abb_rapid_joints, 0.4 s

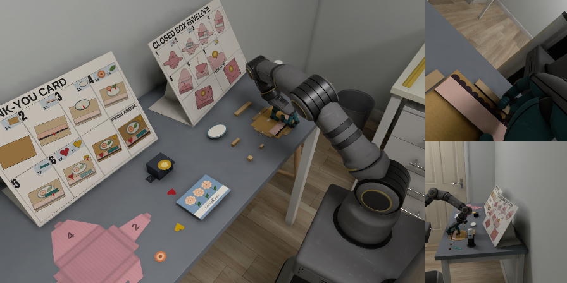R joints 2 48 -39 76 8 97 148, 388 -231 2, -1 -5 -100, -99 13 0, 22, tips 13 15 91, 14 63 92, 5 37 60. Torso joints 426. Base. Camera 129 651 765, 38 -62 -69, -85 -52 0
MoveAbsJ [2.3,47.9,-39.2,75.7,7.7,96.5,148.0], vmax, fine, tool0;
g_MoveTo 22.3;
Set_thumb [13.1,15.0,91.1];
Set_index [13.5,63.4,91.7];
Set_middle [5.2,36.5,59.7];
Set_torso [426.1];
Set_base [0.0,0.0,0.0];

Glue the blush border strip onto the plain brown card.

MoveAbsJ [4.0,47.8,-38.7,74.2,8.4,98.6,146.0], vmax, fine, tool0;
g_MoveTo 13.1;
Set_thumb [14.2,20.7,90.1];
Set_index [14.8,55.8,91.7];
Set_middle [5.2,36.5,62.6];
Set_base [0.0,-0.2,0.0];
